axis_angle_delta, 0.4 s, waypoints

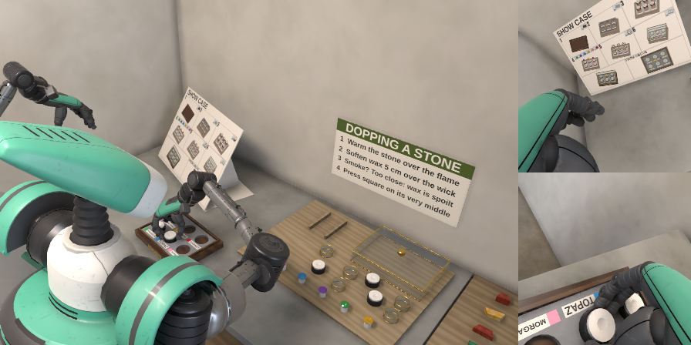R 401 191 42, 0 0 -100, -44 90 0, 34, tips 15 22 124, 24 70 125, 6 71 125, -10 43 56, -22 42 51. L 331 463 325, 0 0 -100, -100 0 0, 96, tips 15 12 123, 21 -106 124, 4 -106 125, -13 -107 122, -28 -104 102. Base. Camera -309 -637 932, 69 49 -53, 59 -81 1

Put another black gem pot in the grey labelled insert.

right position: 0.0 0.0 0.2; gripper: 3.8; thumb: 0.0 -0.2 0.0; index: 0.0 0.3 0.0; middle: 0.0 0.3 0.0; ring: 0.0 0.0 0.0; little: 0.1 0.0 0.0
base: 0.0 0.0 0.0
